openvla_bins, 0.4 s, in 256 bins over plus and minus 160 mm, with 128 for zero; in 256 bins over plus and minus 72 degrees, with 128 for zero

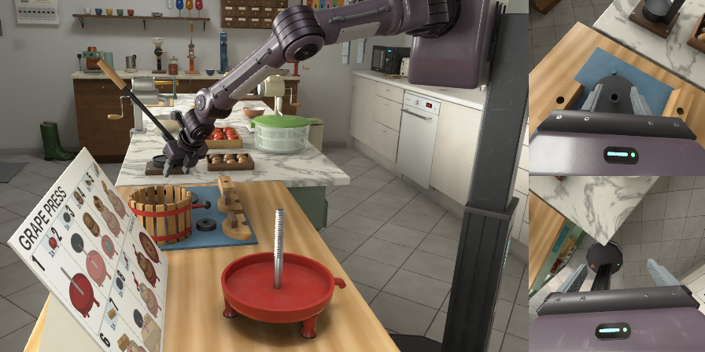R 309 -402 1604, -2 95 31, 57 -24 79, 110. L -252 -15 1326, -41 56 72, 79 -17 59, 50. Base. Camera 500, 3 -95 -31

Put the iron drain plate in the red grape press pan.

128 128 128 128 128 128 255 128 131 129 128 128 128 117 128 128 128
